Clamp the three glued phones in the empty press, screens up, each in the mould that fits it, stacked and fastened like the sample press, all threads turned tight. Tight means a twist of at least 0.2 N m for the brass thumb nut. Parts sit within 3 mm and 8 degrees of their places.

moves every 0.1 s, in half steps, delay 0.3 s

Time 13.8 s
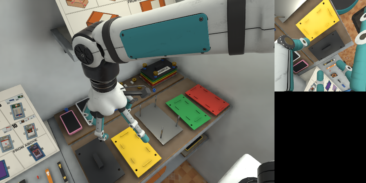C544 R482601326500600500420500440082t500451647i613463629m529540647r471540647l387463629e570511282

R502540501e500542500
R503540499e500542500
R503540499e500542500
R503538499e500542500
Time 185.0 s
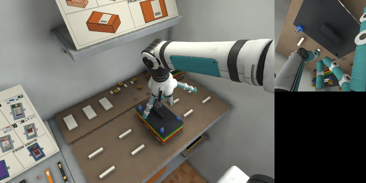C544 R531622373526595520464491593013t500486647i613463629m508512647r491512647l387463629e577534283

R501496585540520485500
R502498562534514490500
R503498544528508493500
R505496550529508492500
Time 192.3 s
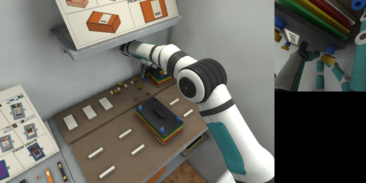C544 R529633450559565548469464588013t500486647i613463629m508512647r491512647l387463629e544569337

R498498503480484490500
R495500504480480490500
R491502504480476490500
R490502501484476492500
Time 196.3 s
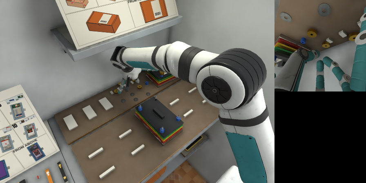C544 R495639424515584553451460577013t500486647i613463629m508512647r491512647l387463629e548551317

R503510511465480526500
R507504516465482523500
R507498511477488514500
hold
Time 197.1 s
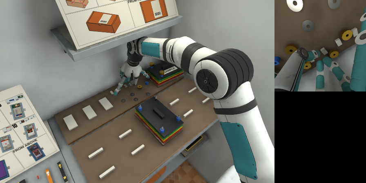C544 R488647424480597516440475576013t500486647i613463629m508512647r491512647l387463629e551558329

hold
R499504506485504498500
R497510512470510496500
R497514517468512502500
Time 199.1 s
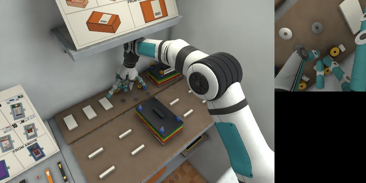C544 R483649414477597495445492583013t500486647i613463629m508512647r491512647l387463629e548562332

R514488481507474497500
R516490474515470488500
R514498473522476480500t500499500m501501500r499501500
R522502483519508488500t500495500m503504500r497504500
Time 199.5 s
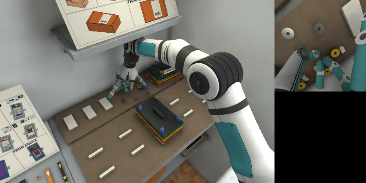C544 R484648412478598495437490577013t500486647i613463629m508512647r491512647l387463629e549560331

R535504496512542503500t500494500m504505500r497505500
R541502506505556508500m503504500
R538496511499558506500
R535494515495562504500r499501500
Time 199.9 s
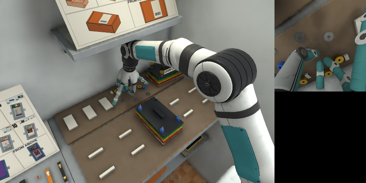C544 R489648409486599508440485579020t500482647i613463629m510514647r490514647l387463629e551554323

R540492515493568503500
R542492516492576505500
R545492518492580505500
R546492521492582505500
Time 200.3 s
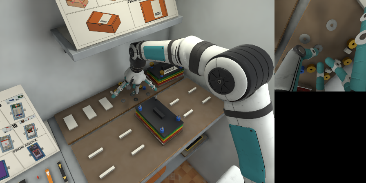C544 R496648412487598511477486596024t500480647i613463629m512517647r488516647l387463629e554552322

R544494520493582503500
R538494519493572503500
R529496513496556502500
R517498506497532501500
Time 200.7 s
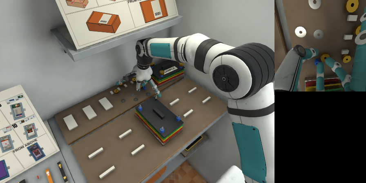C544 R505647416491599513536492593025t500480647i613463629m512517647r488516647l387463629e557551323

hold
hold
hold
R502510501495500497500
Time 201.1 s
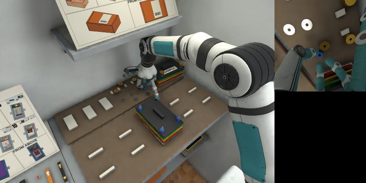C544 R510646418494599512566495575025t500480647i613463629m512517647r488516647l387463629e558552325

R502522504490500494500
R501526506484500492500
R501520503484500492500t500502500m499498500r501499500
R502512501490500494500t500505500m497496500r503496500
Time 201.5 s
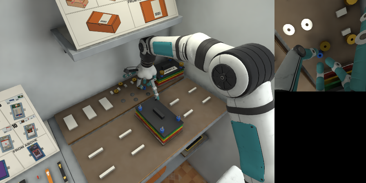C544 R510649419496600508566496575025t500480647i613463629m512517647r488516647l387463629e557554327

Rt500505500m497496500
Rt500505500m497496500r503496500
Rt500505500m497495500r503495500
Rt500505500m497495500r503496500
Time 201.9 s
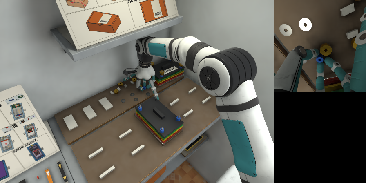C544 R510652419501600500566500575020t500483647i613463629m510515647r489515647l387463629e554559332

Rt500501499m496495499r501499499
Rt500504498i499500501m498498498r502497498l501500501
Rt500508495i497501502m496496496r504494496l504501504
Rt500511494i494502505m495494495r506492495l506502505
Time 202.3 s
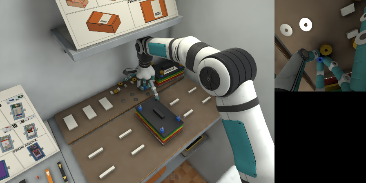C544 R510652419500600500566499575012t500486648i613463629m508511648r491512648l387463629e554559332

R501498498502500501500i494502505l506502505
R502484497509500505500i494502505l506502505
R503470495517500510500i494502505l506502505
R506464490520500510500i494502505l506502505
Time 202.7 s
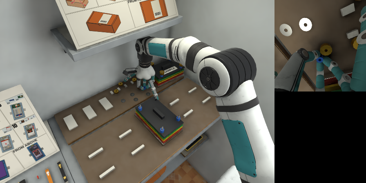C544 R510652419500600501566499575011t500487647i608465633m507510647r492511647l393465634e554559332

R512468481516500508500i494502504l506502504
R516472470513500506500i494502504l506502504
R525468459512500503500i495502503
R535456444i494502503r505492495l505502503
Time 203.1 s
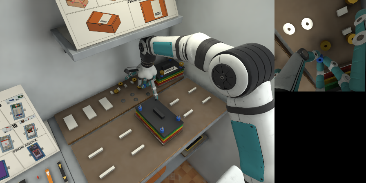C544 R511646417494599513566494575010t500487647i601467639m507510647r492511647l399467639e559550323

R541442429501500498500
R539438425493500496500i495502503
R531442427485500493500i495502502l503501501
R521458440484500492500
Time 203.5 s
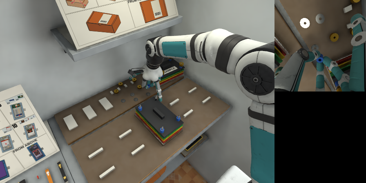C544 R517639408493598519566491575010t500487647i595469642m507510647r492511647l404469642e564543313

R514472455485500493500l503501501
R511482460486498496500l503501501
R512488458486498496500
R512494458489500495500
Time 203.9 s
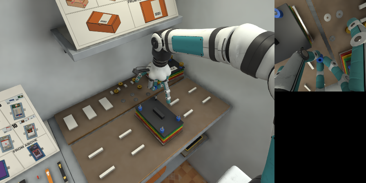C544 R522628393497599511566494575010t500487647i589471645m507510647r492511647l408470644e570537301

R510498464490500496500
R506500478494500499500
hold
hold
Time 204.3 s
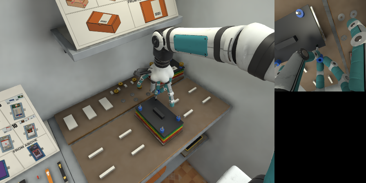C544 R524626385500600502565498576010t500487647i589471645m507510647r492511647l411471645e571536297

R503498499498500499500
hold
hold
R492500502
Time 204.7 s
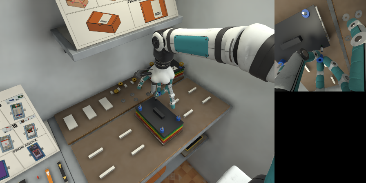C544 R525626383500600500565500576010t500487647i589471645m507510647r492511647l411471645e572536296

R482502503
R486504503
R497506501
R503506499
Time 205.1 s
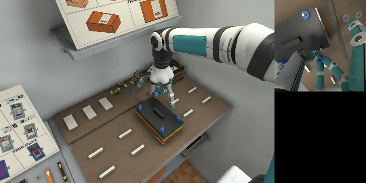C544 R523627383501600500565500576010t500487647i589471645m507510647r492511647l411471645e571536297

R506506499
R504506500
R503506499
R503514499
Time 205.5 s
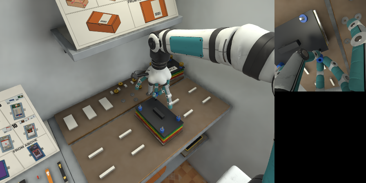C544 R522628383501600500565500576010t500487647i589471645m507510647r492511647l411471645e570537298

R501524498
R501530498
R501528498t500507497m496495497r504494497
R503516499t500502499m499498499r501498499
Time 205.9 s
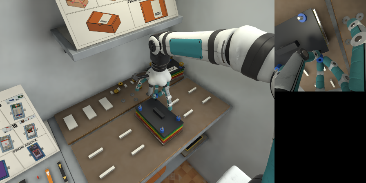C544 R522632384501600500565500576010t500487647i589471645m507510647r492511647l411471645e569537300

R503502499502502501500t500499500m500501500r500501500
hold
Rm501501500r499501500
Rt500499500
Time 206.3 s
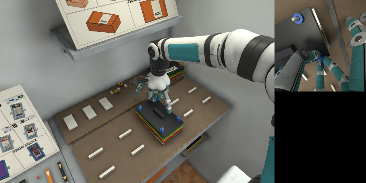C544 R522636384501600500565500576012t500486647i589471645m508510647r491512647l411471645e569538301

Rt500497499i503499499m502503499r498502499l497499499
Rt500494499i510497495m504505499r497504499l490497495
Ri513496493m503505500l484495491
Rt500497500i513496492l485495490
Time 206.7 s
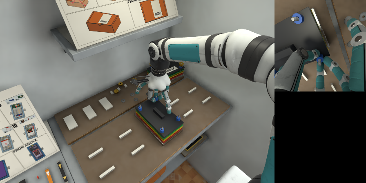C544 R522636384500600500566500575015t500484647i589471645m509512647r490513647l410471644e569537300

R503488499i512496491l489496491
R503472499i510496492l492497493
R501462498i508497494l494498495
R501462498i505498496
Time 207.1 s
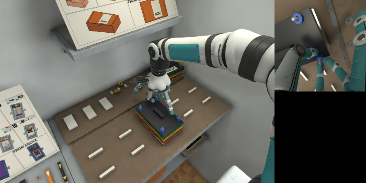C544 R522636384500600500566500575025t500479646i602467637m512516647r488516646l395466636e569537300

R503472499l498500498
Ri501500499
hold
hold
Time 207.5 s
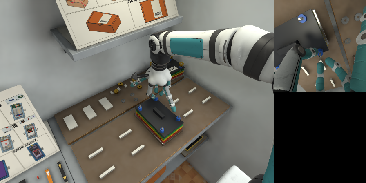C544 R522628384500600500566499575025t500479646i612463630m512517647r488517646l388464630e570537298

hold
Rt500496502m503504502r498503502
Rt500478506m513518506r487518506
Rt500458506m528538506r473538506
Rt500444500m534547500r466548500
Rt500453494m529540494r471540494
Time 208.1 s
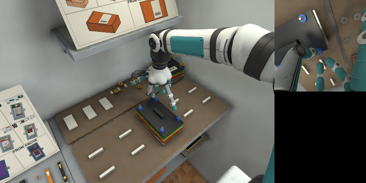C544 R522628384500600500566500575030t500477648i613463629m513519648r487518648l387464629e570537298

Rt500471494
Rt500488496
Rm503504498
hold
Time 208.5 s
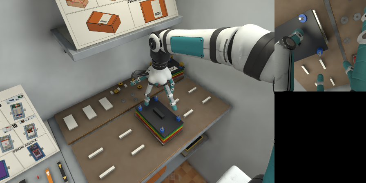C544 R522628384500600500566500575138t500422651i613463629m545562651r455562651l387464629e570537298

Rt500501500
R503500502499500502500t500509500m498497500r502497500
R505500508500498504500t500512500m496494500r504494500
R504502512499498506500t500511500m494492500r506492500
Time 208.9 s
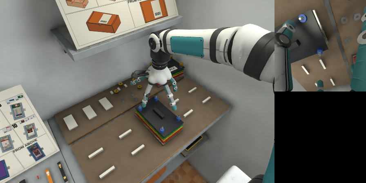C544 R522628384500600500566500575158t500410647i613463629m552573647r448572647l387464629e570537298

R506502513499500506500t500508499m494492499r506492499
R506504513500500504500t500506500m494492500r506492500
R504504512500500504500t500504500m494492500r506491500
R503504511499498506500t500504500m494491500r506491500
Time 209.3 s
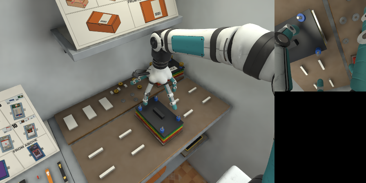C544 R522628385498600500565502576146t500422647i613463629m548567647r452566647l387464629e570537299

R503504511500498507500t500505500m494491500r507491500
R503504511t500507500m494491500r507491500
R503504511500500504500t500507500m494491500r507491500
R502506513500500504500t500508500m493491500r507490500
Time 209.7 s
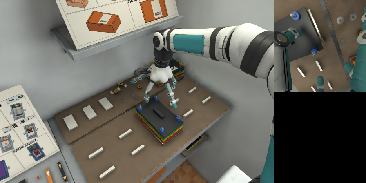C544 R523630388494600498565505576124t500428647i613463629m541557647r459556647l387464629e570538302

R502506513501500506500t500508500m493491500r507490500
R501506510t500508500m493491500r507490500
R501506510501498503500t500508500m493490497r507490496
R500506512500498504500t500508500m493490493r507490492
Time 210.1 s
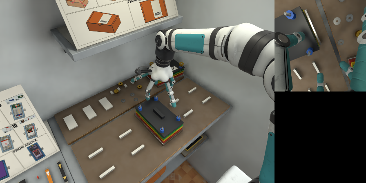C544 R523631391491600498564507576101t500437647i613463629m534546647r467545647l387464629e570538304

R500506512t500510500m493490490r507491489
R501506510501500503500t500511498m494492488r506492489
R499506509502498504500t500511494m494492492r506492493
R499506509t500511490m495493496r502497497
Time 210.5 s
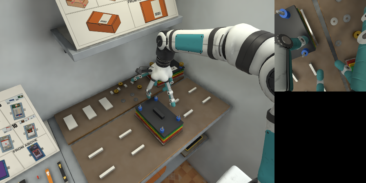C544 R522633393488599499563509577074t500447647i613463629m525534644r476533643l387464629e569539306

R501508510t500510488m498497499r502497499
R501508510501500503500t500510492m498497500r502497500
R499508509t500510496
R498508508t500499503i499500501m498497499r501498499l502500502
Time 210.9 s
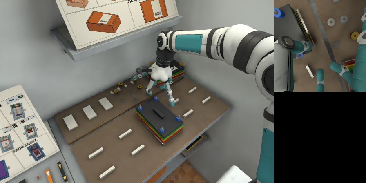C544 R522634396486599499562510578049t500461641i613463629m517524633r483524633l387464629e569540307

R498508508501498498500t500495502i501500500m499499500r501499500l500499500
R499508509t500498499
R499508509t500504497
R498510508
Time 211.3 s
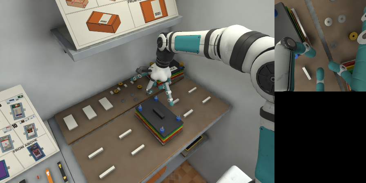C544 R521637398485599499562510578038t500472634i613463629m515521633r485521633l387464629e568541310

R498510508501500498500t500504499
R498508508502500497500t500502499m499499499r500499499
R499508506502498497500t500502500m500500499r499500500
R497510505t500502500
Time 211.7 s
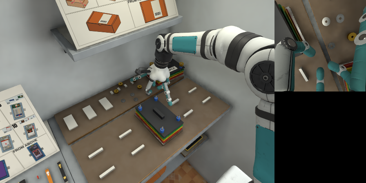C544 R521639400485599500562509578037t500471633i612464630m515521633r485521633l387463629e567542312

R496510507499500497500r500501500
R496508507500500496500m500500501
R496508507500498496500
R496508507500498496500
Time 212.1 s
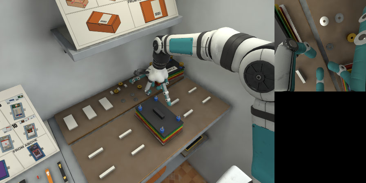C544 R520642402488599500561507579035t500474633i612464630m515520632r485520633l387463629e565544315

R496510507500500496500
R496510507500500496500
R498508508500498496500
R498508508500498496500
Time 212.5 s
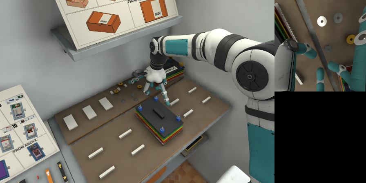C544 R519643404491600500561505579035t500475633i612464630m515521633r485521632l387463629e564545317

R497508505
R497510505500500496500
R496508507500498496500
R495508509500498496500
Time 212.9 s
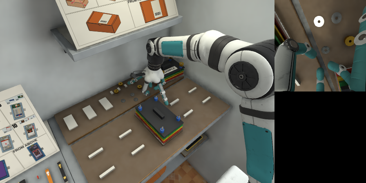C544 R518646405495600500560503580035t500475633i612464630m515520633r485521632l387463629e562547319

R496510507
R496508507499498497500
R496506507500498496500
R498506503
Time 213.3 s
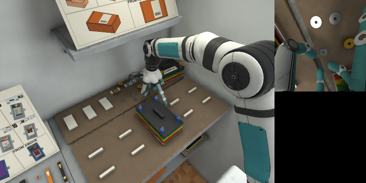C544 R516648407498600500560501580035t500475633i612464630m515520633r485521632l387463629e560549322

hold
hold
R502500501
R502512501
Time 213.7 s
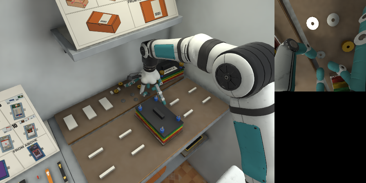C544 R515650408500600500559500581035t500475633i612464630m515520633r485521632l387463629e558551324

R502524501
R503528499
R503524499
R501512498
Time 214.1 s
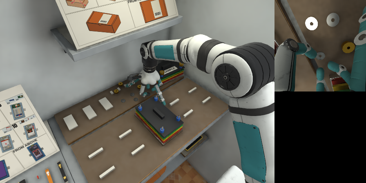C544 R515653409500600500559500581035t500475633i612464630m515520633r485521632l387463629e558552325

R501502498
hold
Rt500501500m499498500r501499500
Rt500504500m497496500r503496500
hold
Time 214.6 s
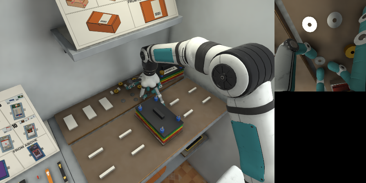C544 R515656409500600500559500581034t500475632i612464630m514520633r485521632l387463629e557552325

Rt500504500m497496500r503496500
Rt500504500m497496500r503496500
Rt500504500m497496500r503496500
Rt500504500m497496500r503496500
R502502497t500504500m497496500r503496500
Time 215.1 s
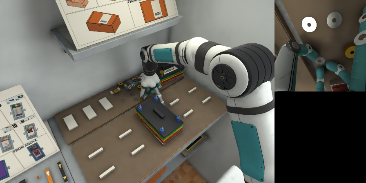C544 R515656409500600500559500581025t500479632i612464630m512517632r488517632l387463629e557552326

Rt500504500m497496500r503496500
Rt500501499i501500499m500499499r500499499
Rt500503497i498500501m498497497r502497497l504502504
Ri495501504l506502505
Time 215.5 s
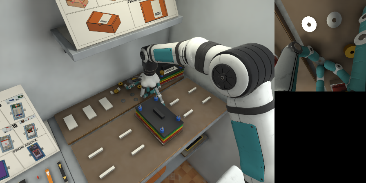C544 R515656409500600501559499581018t500483633i612464630m509514633r490514633l387463629e557552325

R502502497i494502505l506502505
R502494497i496501504l506502505
R502484497i496501503l506502505
R505470496i496501503l506502505
